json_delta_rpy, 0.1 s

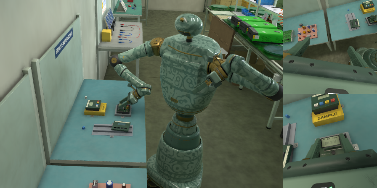R 322 -327 806, 56 -57 -60, -71 -71 0, 55. L 408 303 1201, 51 -53 -67, -85 -44 -30, 110. Base. Camera 1420 914 1774, -64 -61 -47, -71 70 5

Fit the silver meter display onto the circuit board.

{"right": {"grip": 0.44}}
